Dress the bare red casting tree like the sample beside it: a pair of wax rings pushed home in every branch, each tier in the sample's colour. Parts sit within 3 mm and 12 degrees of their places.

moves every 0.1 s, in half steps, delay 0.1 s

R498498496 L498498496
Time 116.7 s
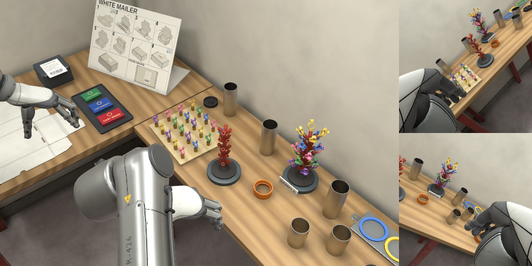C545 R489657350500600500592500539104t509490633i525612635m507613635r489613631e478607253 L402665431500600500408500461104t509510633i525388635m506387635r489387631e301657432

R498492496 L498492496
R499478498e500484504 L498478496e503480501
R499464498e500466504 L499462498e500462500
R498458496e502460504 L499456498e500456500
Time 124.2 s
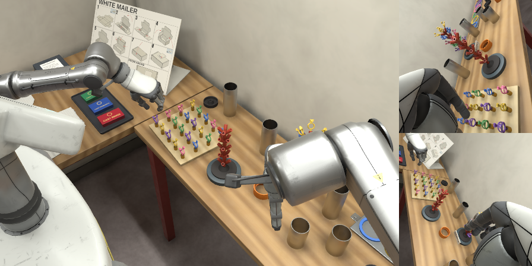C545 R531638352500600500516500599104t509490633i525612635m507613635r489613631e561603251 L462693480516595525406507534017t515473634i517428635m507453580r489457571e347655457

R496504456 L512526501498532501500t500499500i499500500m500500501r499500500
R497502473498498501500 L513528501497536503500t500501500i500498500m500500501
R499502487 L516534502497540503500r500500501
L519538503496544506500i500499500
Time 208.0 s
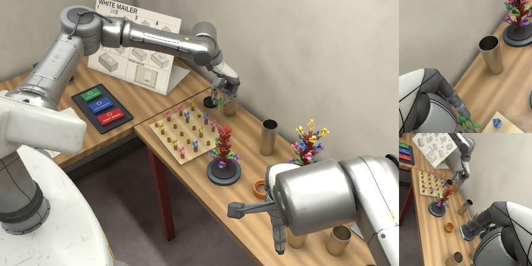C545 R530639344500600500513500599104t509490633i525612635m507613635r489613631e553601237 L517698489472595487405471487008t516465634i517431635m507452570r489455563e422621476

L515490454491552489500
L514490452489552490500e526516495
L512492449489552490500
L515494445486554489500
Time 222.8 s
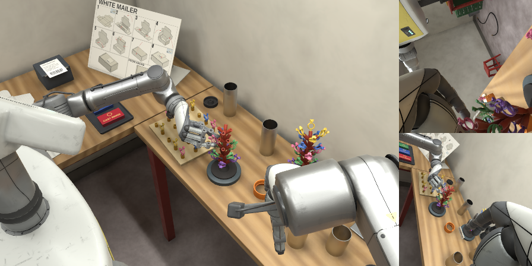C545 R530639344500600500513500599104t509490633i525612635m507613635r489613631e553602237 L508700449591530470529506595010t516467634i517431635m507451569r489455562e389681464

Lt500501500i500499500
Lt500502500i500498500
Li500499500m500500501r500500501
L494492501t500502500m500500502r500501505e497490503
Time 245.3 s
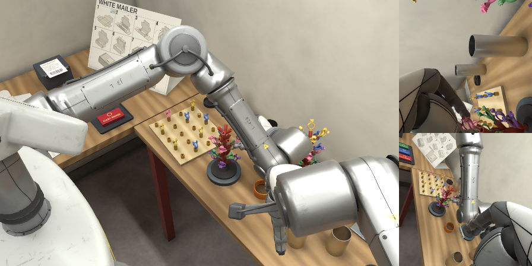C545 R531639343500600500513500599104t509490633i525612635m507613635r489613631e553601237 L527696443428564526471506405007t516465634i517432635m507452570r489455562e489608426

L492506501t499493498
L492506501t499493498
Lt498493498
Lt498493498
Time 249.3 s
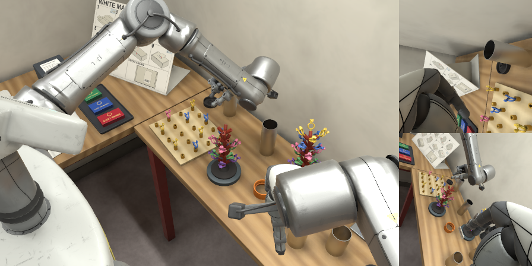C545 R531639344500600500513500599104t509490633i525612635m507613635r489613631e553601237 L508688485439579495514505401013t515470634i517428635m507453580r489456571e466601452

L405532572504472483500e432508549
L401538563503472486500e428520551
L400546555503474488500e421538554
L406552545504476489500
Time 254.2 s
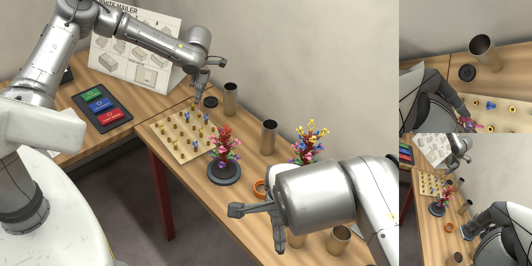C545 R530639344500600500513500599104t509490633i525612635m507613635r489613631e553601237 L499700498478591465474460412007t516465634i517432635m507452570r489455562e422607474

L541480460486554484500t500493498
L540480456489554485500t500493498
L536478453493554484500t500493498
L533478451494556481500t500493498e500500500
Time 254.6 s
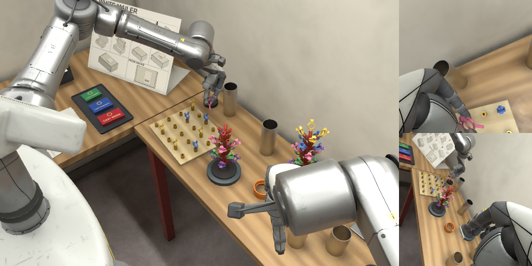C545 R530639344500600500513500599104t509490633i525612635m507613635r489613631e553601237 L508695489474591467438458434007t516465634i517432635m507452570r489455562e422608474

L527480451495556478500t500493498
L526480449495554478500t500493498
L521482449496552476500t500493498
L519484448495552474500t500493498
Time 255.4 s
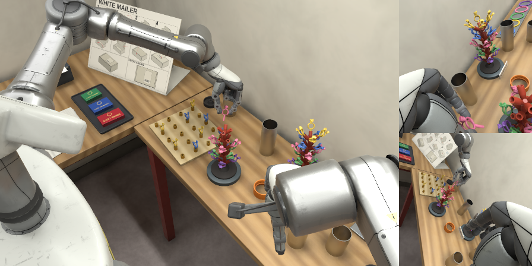C545 R531639344500600500513500599104t509490633i525612635m507613635r489613631e553601237 L519689468487597479401488503007t516465634i517432635m507452570r489455562e416612476

L500514454491528480500t500493498e493532505
L497522458491522484500t500493498e502528504
L496524465494512492500t500493498e499524503
L494524476497504497500t499493499e501520502
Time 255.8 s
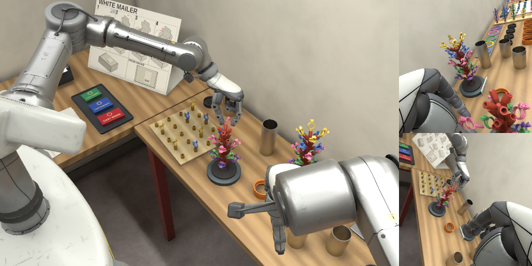C545 R530639344500600500513500599104t509490633i525612635m507613635r489613631e553601237 L520692459497597475403502523007t516465634i517432635m507452570r489455562e413618477

L495514489t499493499e504508500
Lt499493498e504506500
Lt500493498
Lt500493498
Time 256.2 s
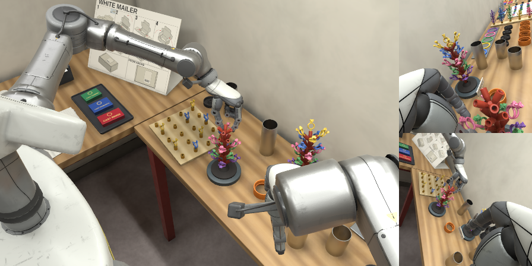C545 R531639344500600500513500599104t509490633i525612635m507613635r489613631e553601237 L519695457497597474403503524007t516465634i517432635m507452570r489455562e413620478

Lt499493498
L497502497502498495500t499493498
L496504495501496493500t499493498
L495504493t499493498
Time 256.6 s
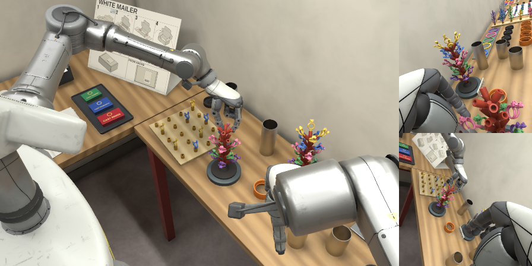C545 R531639344500600500513500599104t509490633i525612635m507613635r489613631e553601237 L519695456499597475403505523007t516465634i517432635m507452570r489455562e413620478

L496502495t499493498
L497504493t499493498
L497506493t499493498
Lt499493498
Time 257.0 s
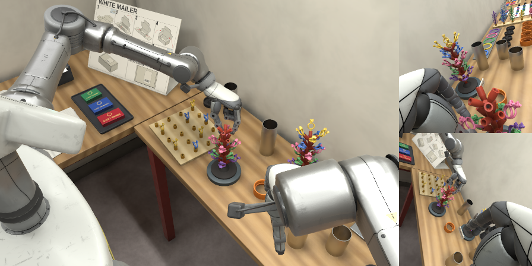C545 R531639344500600500513500599104t509490633i525612635m507613635r489613631e553601237 L519696455500597475403506522007t516465634i517432635m507452570r489455562e412620478

L497500499502500499500t499493498
L497498499t499493498
Lt499493498
Lt499493498
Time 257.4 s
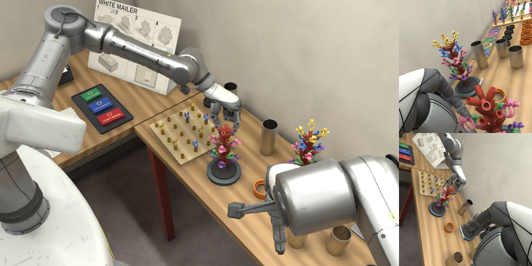C545 R530639344500600500513500599104t509490633i525612635m507613635r489613631e553601237 L519697455500597475403506522007t516465634i517432635m507452570r489455562e411620478

L498504496496500502500t499493498
L497508493494500501500t499493498
L497508493494500501500t499493498
L496506495495500502500t499493498
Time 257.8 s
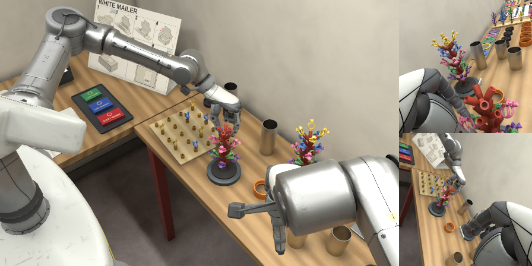C545 R531639344500600500513500599104t509490633i525612635m507613635r489613631e553601237 L519698454500596473403506522007t516465634i517432635m507452570r489455562e412621478

L497504497496500502500t499493498
Lt499493498
Lt499493498
Lt499493498
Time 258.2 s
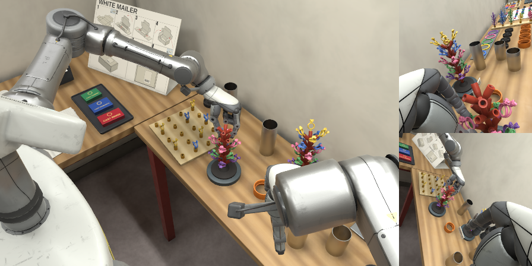C545 R530639344500600500513500599104t509490633i525612635m507613635r489613631e553601237 L518699454499595470403506522007t516465634i517432635m507452570r489455562e412623478

Lt499495499i501506499
Lt499498500i500502500
Lt500501500i500500499
Li500499500
Lt500501500i500499500
Li500499500
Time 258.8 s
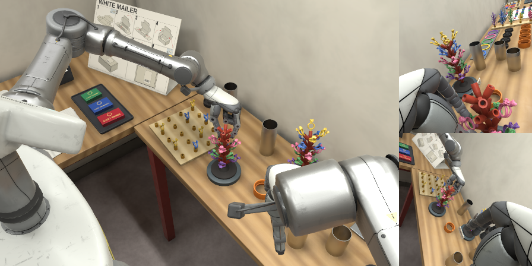C545 R530639344500600500513500599104t509490633i525612635m507613635r489613631e553601237 L518699454499596470403506522009t516466634i517431635m507452570r489455562e412623478

Lt500502500i500498500
hold
Lt500502500i500499500m500500502r500501502
Lt500502500m500502504r500501505
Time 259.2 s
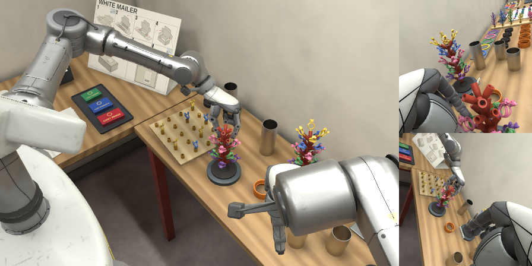C545 R530639344500600500513500599104t509490633i525612635m507613635r489613631e553601237 L518699454499595470403506522012t515468634i517428636m507452570r489455562e412623478

L500496500i500501500m500502505r500501506
L501486508m500502504r500501506
L504474518m499500502
L505466526504506498500m499500502r500500502
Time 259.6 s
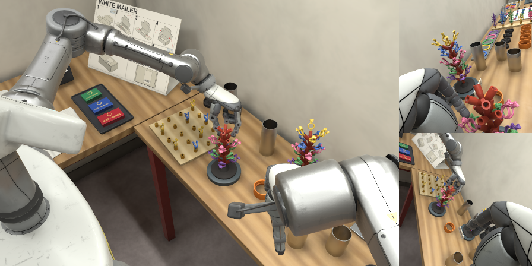C545 R531639344500600500513500599104t509490633i525612635m507613635r489613631e553601237 L519697455499596470403506522012t515470634i517429636m507455575r490456569e412623478

L507466530508512499500m500500502r500500501
L502484530518524496500m500500503r500500501e519498498
L498506529527534492500
L492522532532538488500m500499502
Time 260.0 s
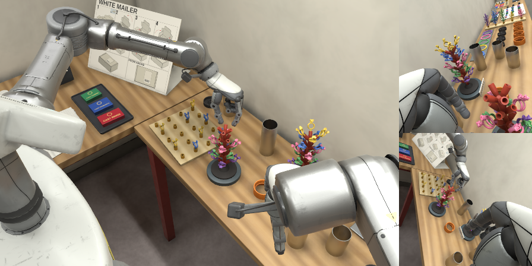C545 R530639344500600500513500599104t509490633i525612635m507613635r489613631e553601237 L520693462498598480406505535012t515470634i517429636m507455578r489456571e413622478

L489532535534538487500
L486536539537538484500m500499501
L486538539538536481500
L486538537536534478500
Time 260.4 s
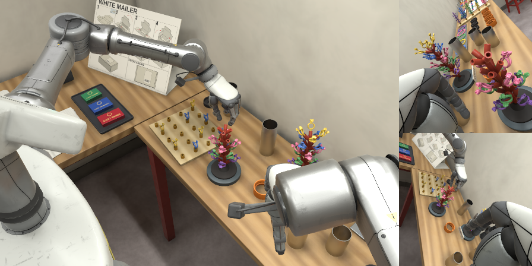C545 R531639344500600500513500599104t509490633i525612635m507613635r489613631e553601237 L518700471507600505421502561012t515470634i517429636m507454580r489456571e413626478

L482538534535534476500e475522502
L482534530534530474500e470516502
L485530522531526476500
L489530514523520479500
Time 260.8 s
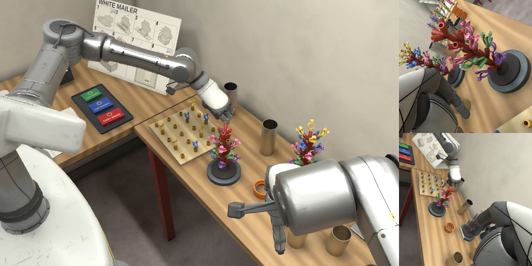C545 R530639344500600500513500599104t509490633i525612635m507613635r489613631e553601237 L516708479528592526437497578012t515470634i517429636m507454580r489456571e407630478

L491530508517516484500
L493530503510510489500
L497524499
L499512498
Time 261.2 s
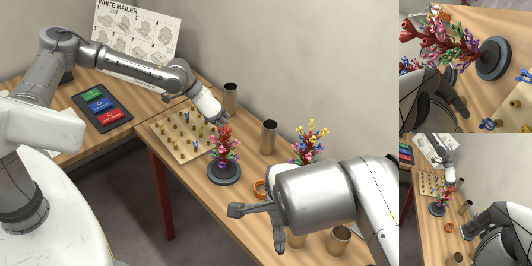C545 R530639344500600500513500599104t509490633i525612635m507613635r489613631e553601237 L515715482540585533445494583012t515470634i517429636m507454580r489456571e403635478

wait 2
L498498496
hold
L499502498
L499522498
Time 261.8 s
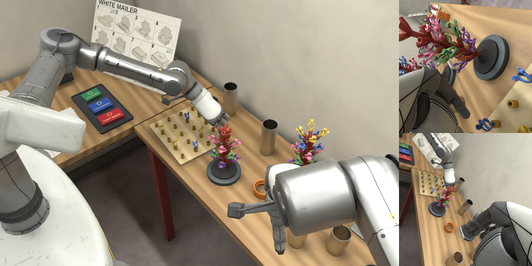C545 R530639344500600500513500599104t509490633i525612635m507613635r489613631e553601237 L515716481540585533445494583012t515470634i517429636m507454580r489456571e403636478

L499540498
L499542498
L499532498
L497516499
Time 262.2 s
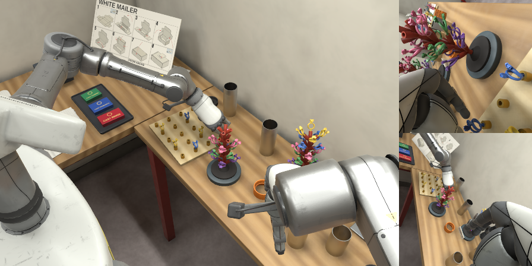C545 R530639344500600500513500599104t509490633i525612635m507613635r489613631e553601237 L515723481540586533445494583012t515470634i517429636m507454580r489456571e404640478

hold
hold
L499498498
Lt500498500i499502500
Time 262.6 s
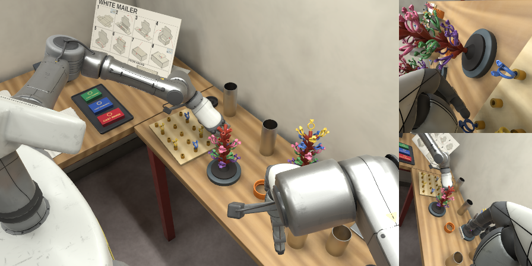C545 R530639344500600500513500599104t509490633i525612635m507613635r489613631e553601237 L515725481540585533445494583012t515470634i517429636m507454580r489456571e404642478

Lt501495500i500505500
Lt501495500i500506500
Lt501495500i501506500
Lt500497499i500504499
Lt500493497i501508497m500499498r500500498
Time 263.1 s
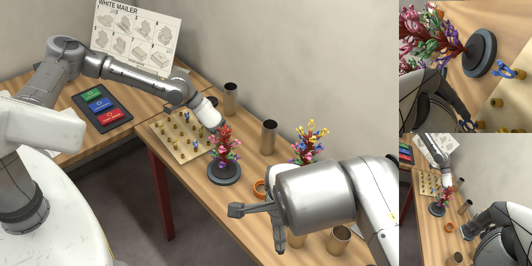C545 R530639344500600500513500599104t509490633i525612635m507613635r489613631e553601237 L515725481540585533445494583007t516466635i516433636m507454580r489456571e405642478

L497496499t500493497m500500496r500500497
L497482499t501491498i501508498r500500497
L497466499t501491498m500500497r500500497e496476502
L494448496504498498500t500492499m500500497r500500497
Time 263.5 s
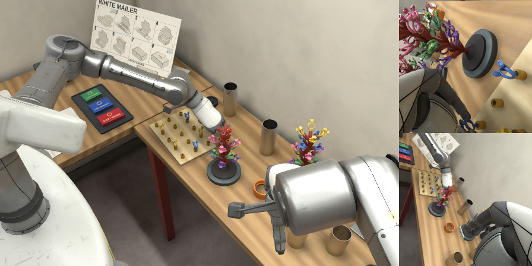C545 R531639344500600500513500599104t509490633i525612635m507613635r489613631e553601237 L515724481540585533445494583006t516466634i517434635m507453576r490456568e404641478

L490436493509496496500
L485438491513496494500t500492498m500500497r500500497
L481446486514496492500
L477454482515496489500t500492498m500500497r500499498
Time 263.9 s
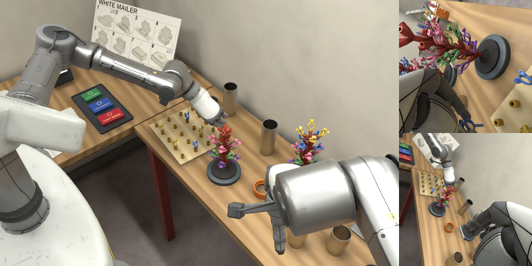C545 R530639344500600500513500599104t509490633i525612635m507613635r489613631e553601237 L514712481542582538443491582006t516466635i517434636m507453573r490456565e399633478

L474458476514496487500
L474460470513498485500t500492498m500499498r500499499
L472460466514498483500
L471462458515500480500
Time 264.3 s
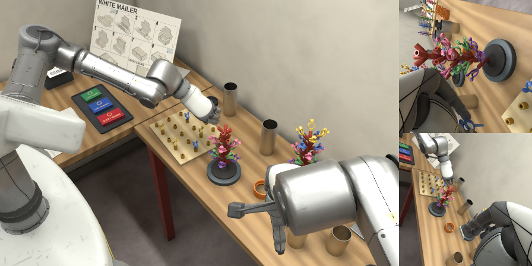C545 R530639344500600500513500599104t509490633i525612635m507613635r489613631e553601237 L509702477547574548440487579007t516466634i517434636m507452570r489455563e388633477

L471462449515502478500
L471464439513504475500
L474466431513508470500
L480468419512510468500
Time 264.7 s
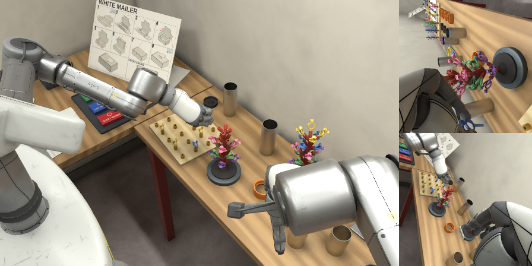C545 R530639344500600500513500599104t509490633i525612635m507613635r489613631e553601237 L503693466558561554438489578007t516466634i517434636m507452570r489455562e376641473

L485472411510512467500
L494478411507512471500
L502486420506510473500
L511496441504508479500
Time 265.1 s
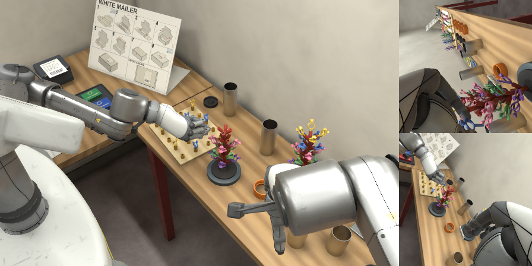C545 R530639344500600500513500599104t509490633i525612635m507613635r489613631e553601237 L501686448574542553443496582007t516466634i517434636m507452570r489455562e368658467

L516504462501506487500
L519510488
L516514502501502497500
L511508504
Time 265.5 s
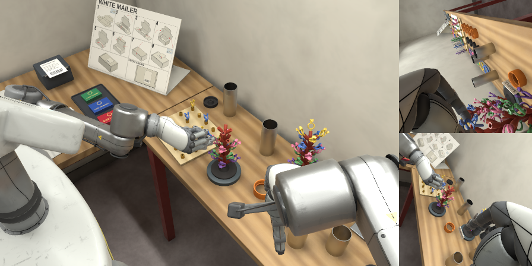C545 R530639344500600500513500599104t509490633i525612635m507613635r489613631e553601237 L505686440580534550446501584007t516466634i517434636m507452570r489455562e370671463

L503502501
hold
hold
L500502500501504502500
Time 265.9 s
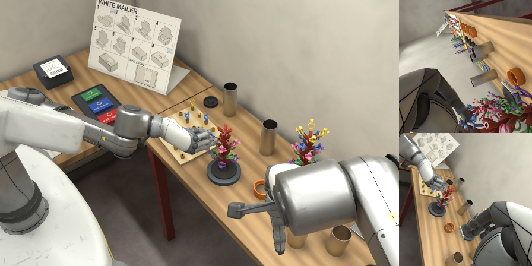C545 R530639344500600500513500599104t509490633i525612635m507613635r489613631e553601237 L506687440580533550447501585007t516466634i517434636m507452570r489455562e371672463

L503504503502506504500
L506506504502504504500
L506508504
hold
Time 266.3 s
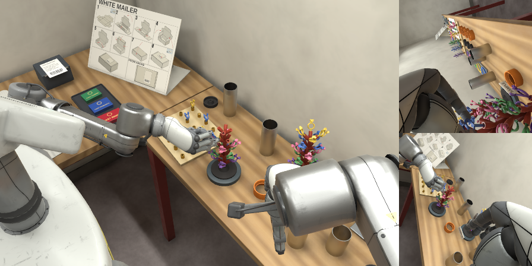C545 R531639344500600500513500599104t509490633i525612635m507613635r489613631e553601237 L507689441581534548449499586007t516466634i517434636m507452570r489455562e372670465

L500500500
hold
hold
L502504499501500497500
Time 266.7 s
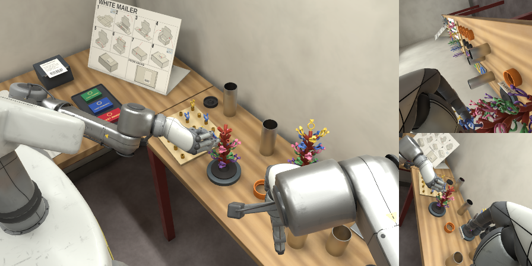C545 R530639344500600500513500599104t509490633i525612635m507613635r489613631e553601237 L508689441581534548449499586007t516466634i517434636m507452570r489455562e373670465

L503510501502500495500
L503510503502500495500
L503508501502500495500
L500504500503500497500
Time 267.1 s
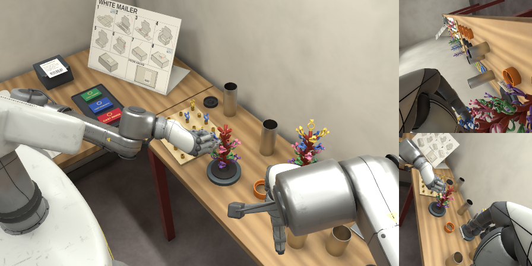C545 R530639344500600500513500599104t509490633i525612635m507613635r489613631e553601237 L509691442582531548449499586007t516466634i517434636m507452570r489455562e372674463

hold
hold
L500500500
Lt500494498i501506498r500499499
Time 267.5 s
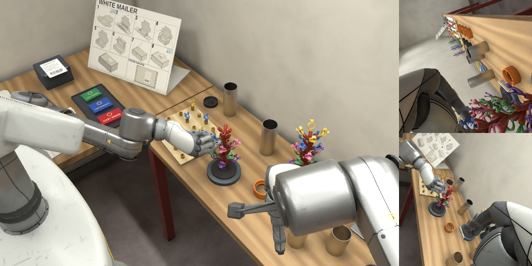C545 R530639344500600500513500599104t509490633i525612635m507613635r489613631e553601237 L509692442582530549449499586007t516466634i517434636m507452570r489455562e372675462

Lt500498500i500502500r500499500
Lt500501500i500499500r500501500
Lr500501501
Lt500501500i500499500
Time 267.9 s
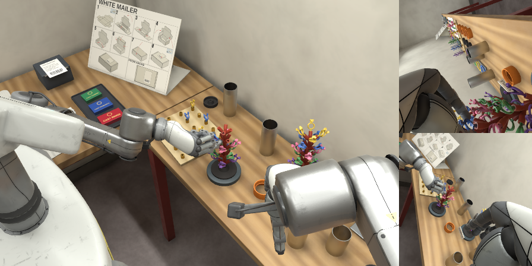C545 R530639344500600500513500599104t509490633i525612635m507613635r489613631e553601237 L509692442582530549449499586009t516467635i516432636m507452570r489455562e372675462

Lt500501500i500499500
Lt500503500i500497500
Lt499504500i499496500
Lt500502500m500500502r500501502
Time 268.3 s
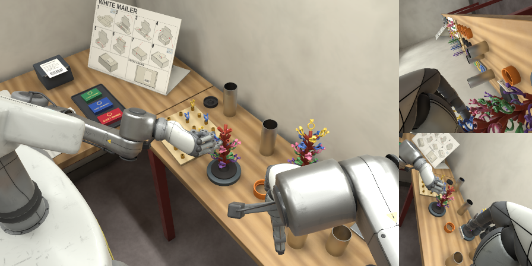C545 R530639344500600500513500599104t509490633i525612635m507613635r489613631e553601237 L509692442582530549449499586012t515469635i517430636m507452570r489455563e372675462

Li500499500r500501505
Lm500503505r500501506
Li500501499m500501504r500500505
L497496497r500500503
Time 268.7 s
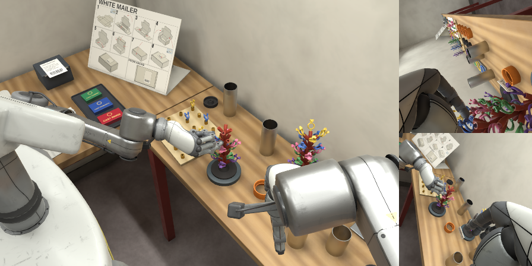C545 R530639344500600500513500599104t509490633i525612635m507613635r489613631e553601237 L509692442582530549449499586014t515470635i516428636m507454574r490457568e372675462

L488484492m500500502r500500502
L480472489m499500502
L471460489498498505500m499500502
L464454494497496514500m500500502
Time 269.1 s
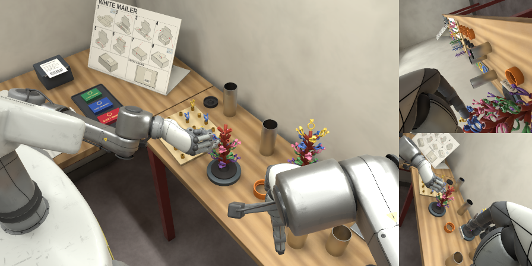C545 R530639344500600500513500599104t509490633i525612635m507613635r489613631e553601237 L506688440582531549449499586013t515470635i516428635m507454576r490457571e371673463

L471462513493494525500m500500502
L478474534491492534500m500500503
L483484547490492537500
L485490555489492535500m500499502
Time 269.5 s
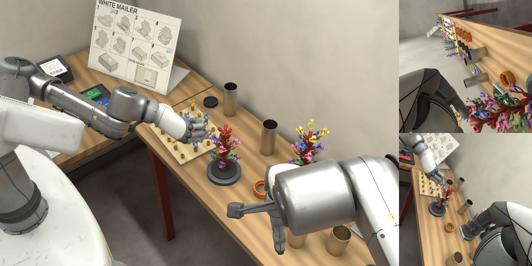C545 R530639344500600500513500599104t509490633i525612635m507613635r489613631e553601237 L500682445572548550446492584013t515470635i516428635m507454579r490457571e370651470

L487496556489494531500
L488498553488494527500
L490502548488496523500
L492504543489498520500
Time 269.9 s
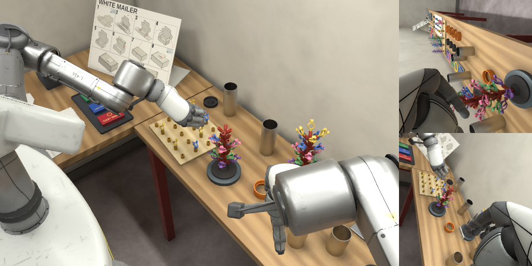C545 R530639344500600500513500599104t509490633i525612635m507613635r489613631e553601237 L497682457557566549444487582014t515470635i516428635m507453580r490457571e373628473

L492504536490498517500
L493504534489498516500
L494506531489498514500
L494508527490500511500
